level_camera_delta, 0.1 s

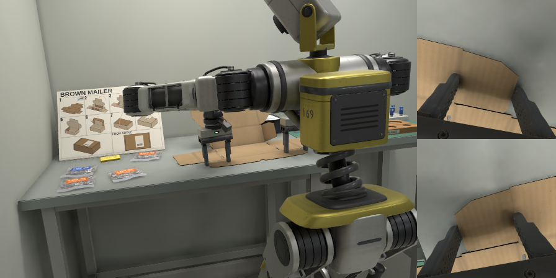R 301 373 1316, -4 100 -1, -96 -4 -28, 69. L 7 373 1231, 3 100 1, -96 3 -27, 69. Base. Camera 386, -2 23 97, 100 7 0

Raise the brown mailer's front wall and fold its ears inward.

R495499499502500493499 L505498501498500506499 B500500500
